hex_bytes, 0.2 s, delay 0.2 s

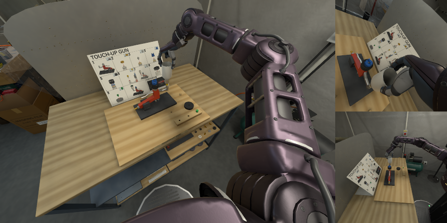R -3 273 515, 1 100 1, -88 0 48, 45, tips 13 10 105, 20 68 105, 5 69 105, -9 36 47, -18 35 42. Base. Camera 1381, 0 77 64, 100 0 0

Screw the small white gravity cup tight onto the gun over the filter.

7F78018508008008009D9800800800800800800800800800800800800800800800800800800
